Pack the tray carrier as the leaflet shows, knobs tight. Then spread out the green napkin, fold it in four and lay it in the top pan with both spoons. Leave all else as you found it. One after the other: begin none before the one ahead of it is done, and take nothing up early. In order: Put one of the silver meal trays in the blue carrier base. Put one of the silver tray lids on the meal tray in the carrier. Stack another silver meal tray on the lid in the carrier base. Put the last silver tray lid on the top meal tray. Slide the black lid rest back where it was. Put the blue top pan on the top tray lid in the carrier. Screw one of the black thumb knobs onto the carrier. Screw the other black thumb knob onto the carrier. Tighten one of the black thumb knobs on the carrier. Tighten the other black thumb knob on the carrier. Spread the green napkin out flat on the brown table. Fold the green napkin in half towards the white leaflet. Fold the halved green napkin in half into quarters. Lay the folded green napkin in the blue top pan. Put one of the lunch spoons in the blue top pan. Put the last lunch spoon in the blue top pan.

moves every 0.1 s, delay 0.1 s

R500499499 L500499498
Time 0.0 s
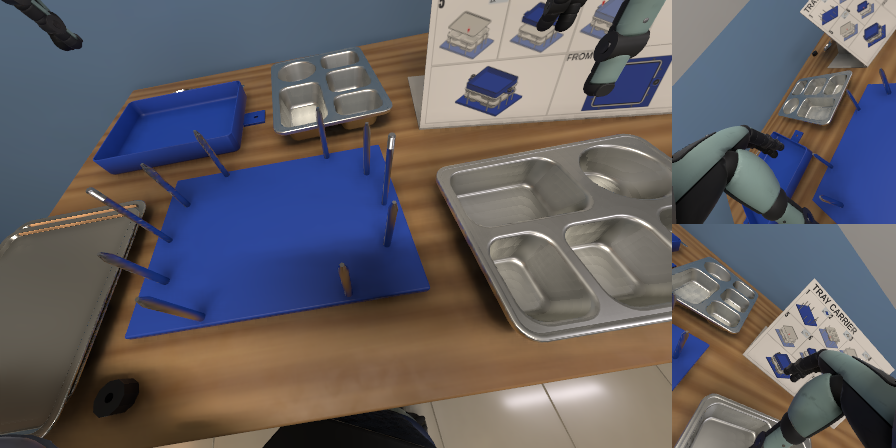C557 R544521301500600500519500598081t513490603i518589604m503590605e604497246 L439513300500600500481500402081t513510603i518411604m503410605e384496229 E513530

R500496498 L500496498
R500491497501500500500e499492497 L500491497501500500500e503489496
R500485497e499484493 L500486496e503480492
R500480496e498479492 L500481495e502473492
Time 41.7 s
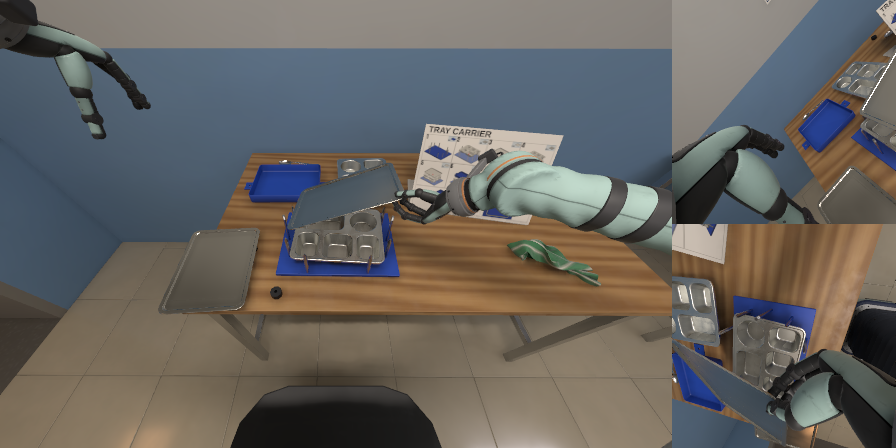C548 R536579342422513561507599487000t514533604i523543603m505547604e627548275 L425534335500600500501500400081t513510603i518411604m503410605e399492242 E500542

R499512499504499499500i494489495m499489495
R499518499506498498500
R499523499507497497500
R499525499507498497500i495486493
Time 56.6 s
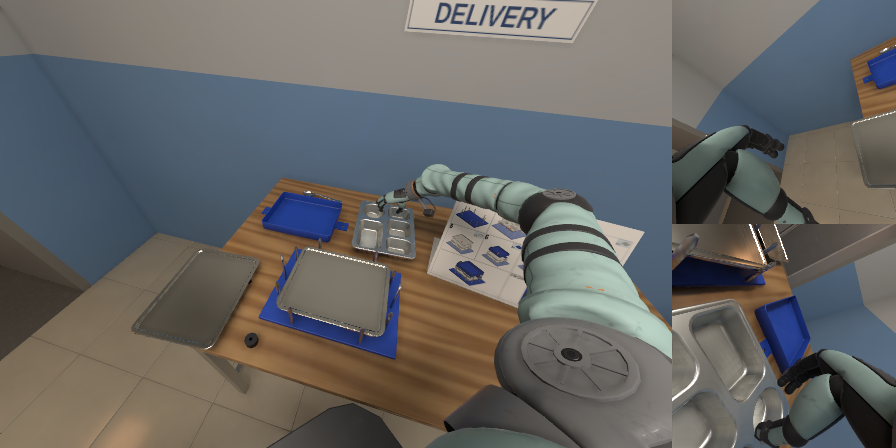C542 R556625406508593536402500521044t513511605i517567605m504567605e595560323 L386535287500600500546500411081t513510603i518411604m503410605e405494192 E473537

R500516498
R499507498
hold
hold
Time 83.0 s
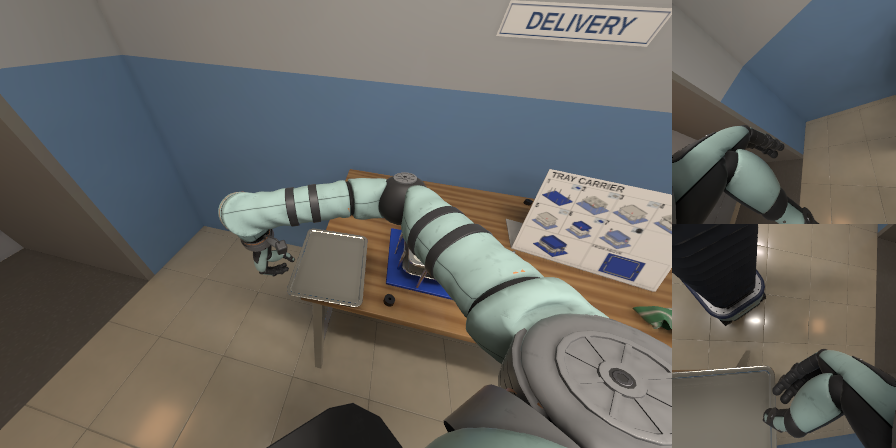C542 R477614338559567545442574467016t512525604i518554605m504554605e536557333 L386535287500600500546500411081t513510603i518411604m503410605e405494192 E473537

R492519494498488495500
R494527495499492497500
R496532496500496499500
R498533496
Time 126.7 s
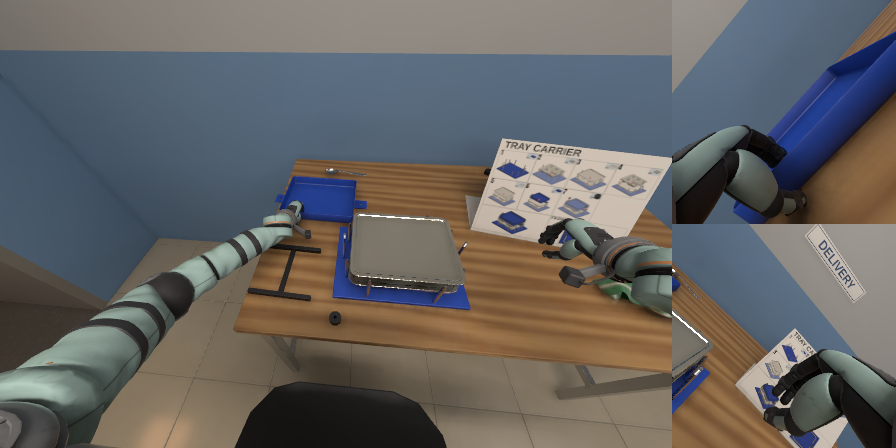C548 R607591319508594533523466591013t513526604i518552606m503552605e635575220 L471646392504590542490543410027t511481604i518441605m504441605e426598294 E505542

L525499497
L520500498500501500500
L513500498
L506499498
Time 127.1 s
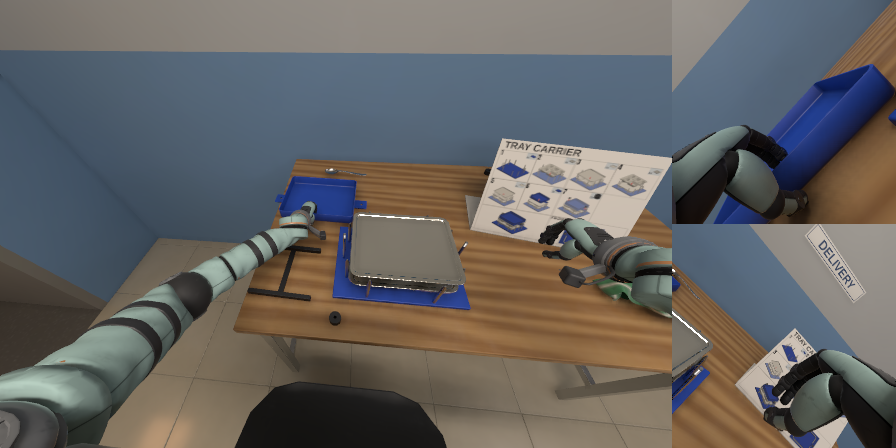C548 R607591319508594533523466591013t513526604i518552606m503552605e635575220 L481646392505591542490542410028t513481604i518441605m504441605e432599295 E505542

Lt501502501
hold
Lt501500501i500502500m500503500
L499500500t500495500i500504500m500505500
L499501500t500495500
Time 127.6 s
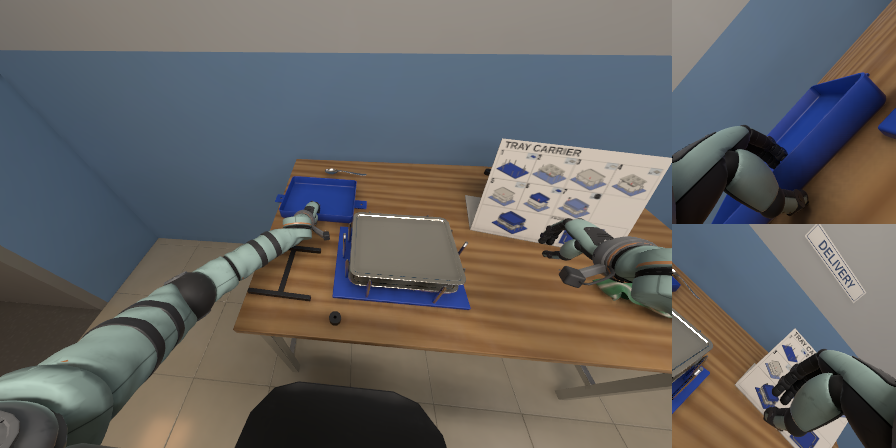C548 R607591319508594533523466591013t513526604i518552606m503552605e635575220 L483646391505591542489542410027t513481605i518441605m504441605e433599295 E505542

Lt500495500i500504500m500505500
Lt500496500i500504500m500505500
Lt500496500i500504500m500505500
Lt500496500i500504500m500505500
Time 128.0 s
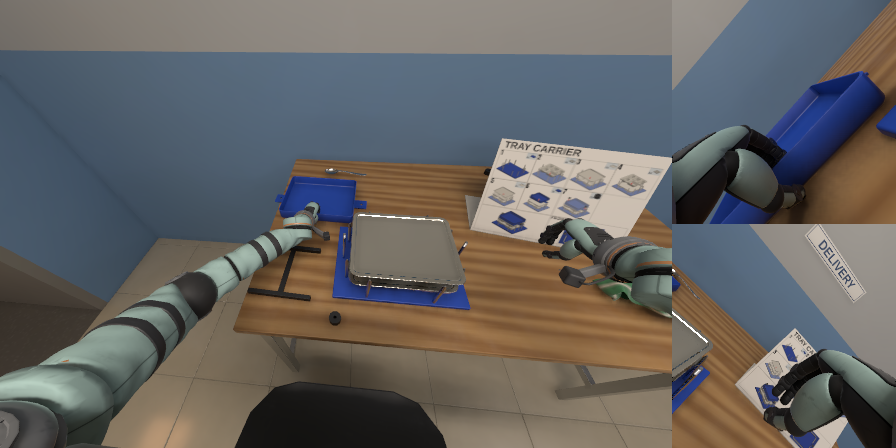C548 R607591319508594533523466591013t513526604i518552606m503552605e635575220 L482646392505591542489542410014t513474605i518447605m504448605e433599295 E505542

Lt500495500i500504500m500505500
Lt499500500i500504500m500505500
Li500505500m500505500
Li500505500m500505500
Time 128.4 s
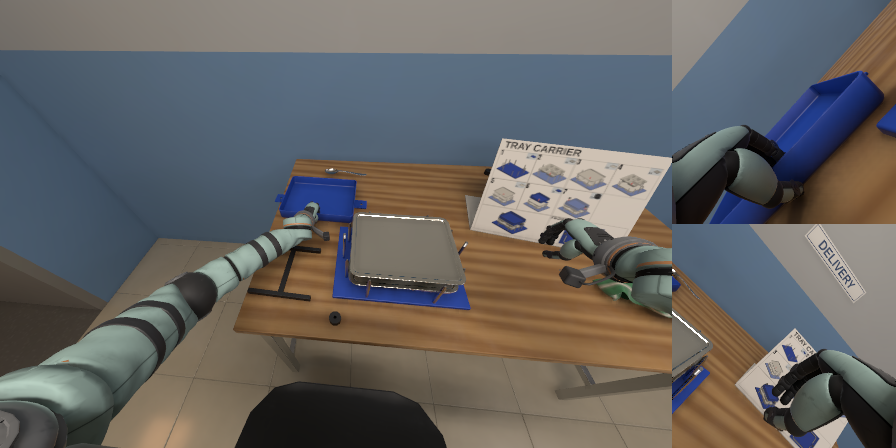C548 R607591318508594533523466591013t513526604i518552606m503552605e635575220 L482646392505591542489542410007t513472605i518451605m504454605e433599295 E505542

Lt500501500i500505500
Lt500498500m500501500
Lt501490497i499504498m500503498
Lt502478492i498511494m500506496
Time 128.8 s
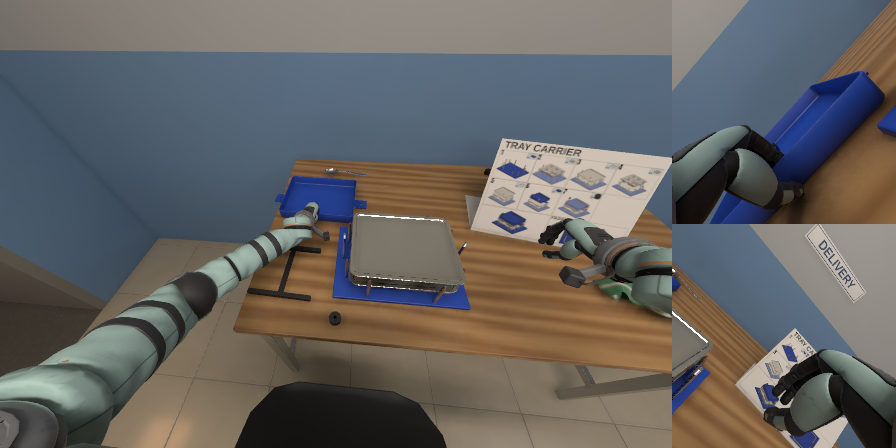C548 R607591318508594533523466591013t513526604i518552606m503552605e635575220 L482646392505591542489542410004t512473605i518456606m504457606e433599295 E505542

Lt504469484i498517489m501510493
L499499499t504469483i499517490m501511493
Li499518490m502512493
L499499499t505471484
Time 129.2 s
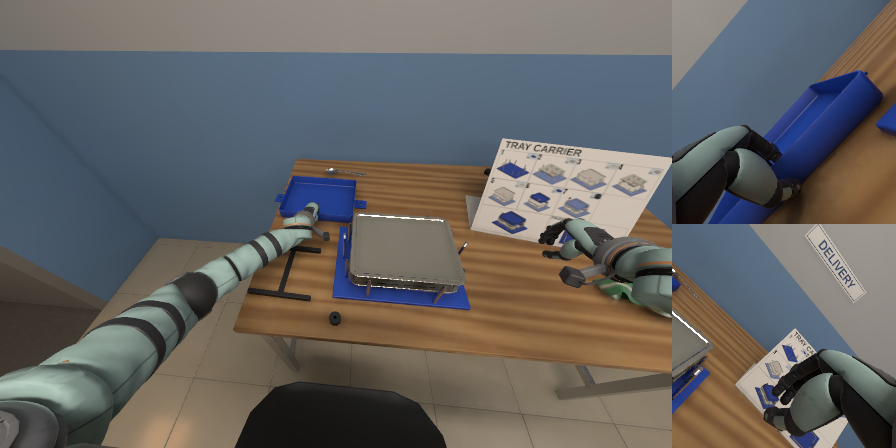C548 R607591318508594533523466591013t513526604i518552606m503552605e635575220 L482647391505591542489542410000t512468603i517458604m502458605e433599295 E505542

hold
L499499499t504472485m501513492
hold
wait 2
L499494499
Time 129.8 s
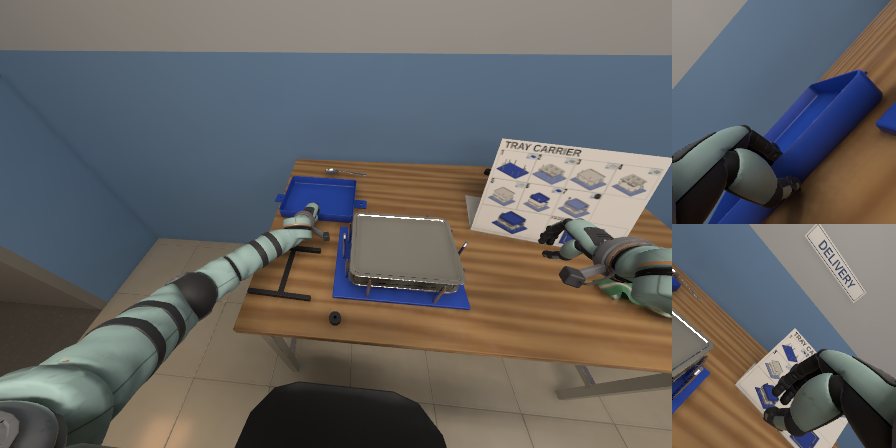C548 R607591318508594533523466591013t513526604i518552606m503552605e635575220 L482647392505591542489542410000t513467603i518457604m503457605e433599295 E505542

L499489499e495495503
L499482499
L499476499
L499469499
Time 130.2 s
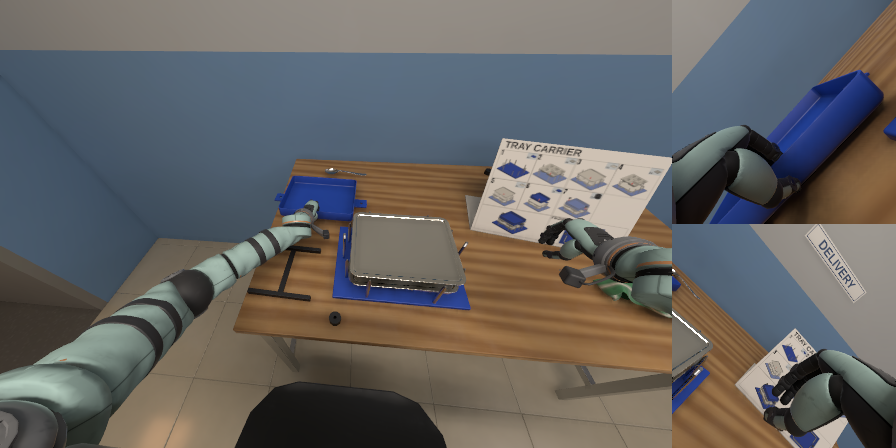C548 R607591318508594533523466591013t513526604i518552606m503552605e635575220 L482642391504591541489542410000t513468603i518457604m503457605e430597296 E505542

L500465499
L499464499
L499462499e491488506
L499457499e491485508
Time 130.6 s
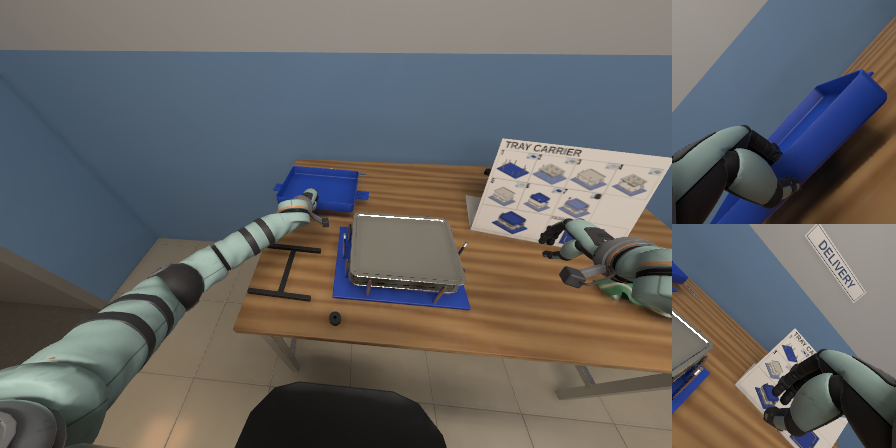C548 R607591318508594533523466591013t513526604i518552606m503552605e635575220 L482628391504591541489541410000t513468603i518457604m503457605e426593298 E505542

L499453499e493485508
L499455499e495485508
L499461499
L500471499
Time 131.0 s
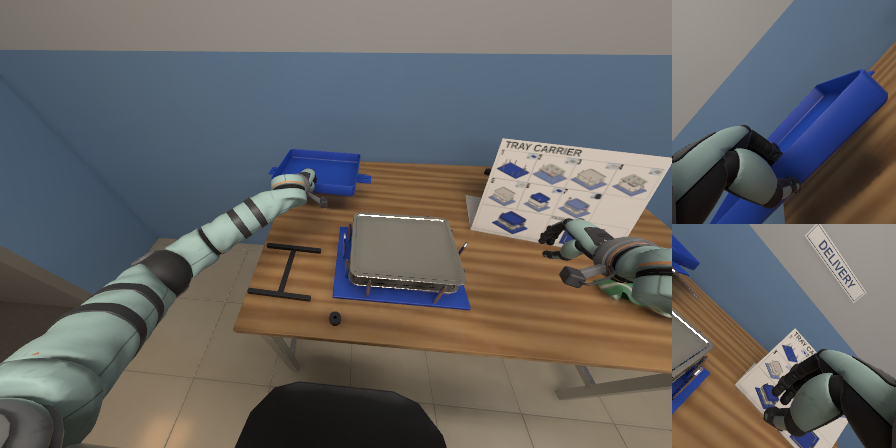C548 R607591318508594533523466591013t513526604i518552606m503552605e635575220 L482609391504591541489542410000t513468603i518457604m503457605e423586301 E505542

L499482499
L499490499m501514491
hold
hold
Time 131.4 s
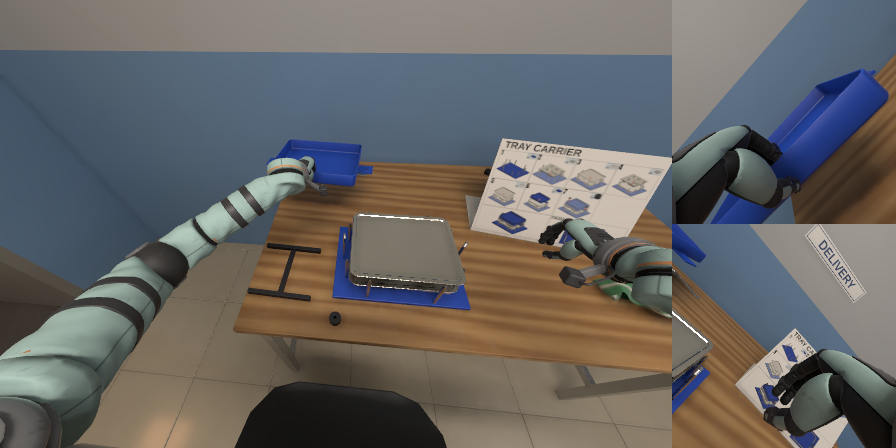C548 R607591318508594533523466591013t513526604i518552606m503552605e635575220 L482603391504591541489541410000t512468603i518458604m504457605e423585302 E505542

hold
L503498494502500499500
L508498488
L515498480502500500500
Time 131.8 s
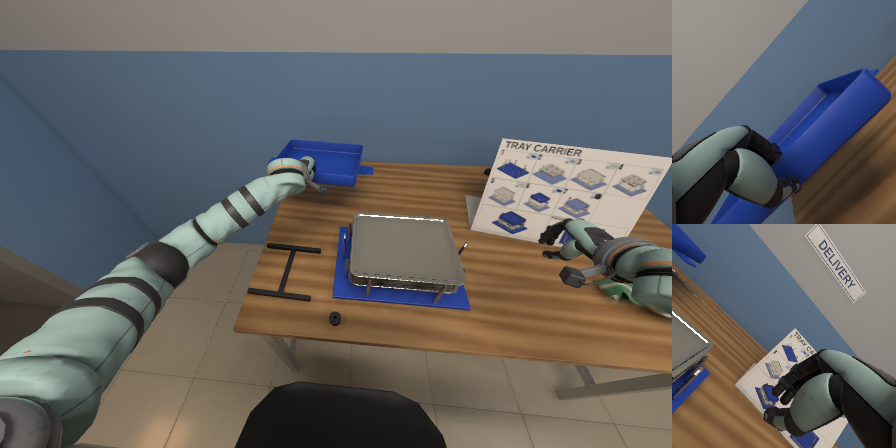C548 R607591318508594533523466591013t513526604i518552606m503552605e635575220 L484603390505591542490542410000t513468603i518458604m504457605e424586301 E505542

L521498473502499500500
L525499470e512513495
L526499469502499499500e514512496
L526499468
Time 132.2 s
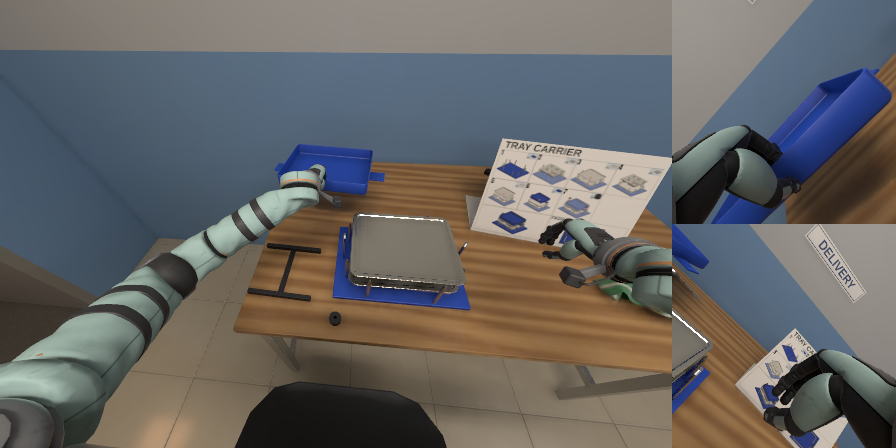C548 R607591318508594533523466591013t513526604i518552606m503552605e635575220 L492604380504590543490543410000t513468603i518458604m504457605e427591300 E505542

L526499468502499500500
L526498469
L525499469501499500500
L526499468502499500500
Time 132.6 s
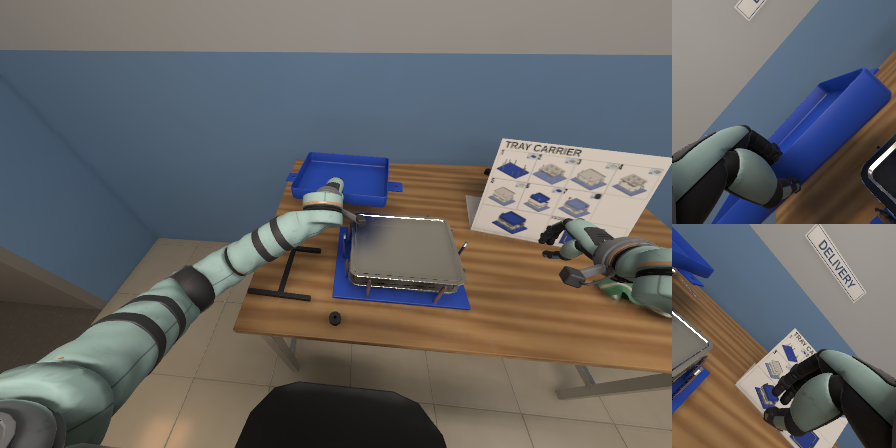C548 R607591318508594533523466591013t513526604i518552606m503552605e635575220 L505604365504590544492544411000t512468603i518458604m504457605e438599295 E505542

L526499468502499500500e524511491
L526498468e524509491
L525499468502499499500e525510489
L525499469e526510488
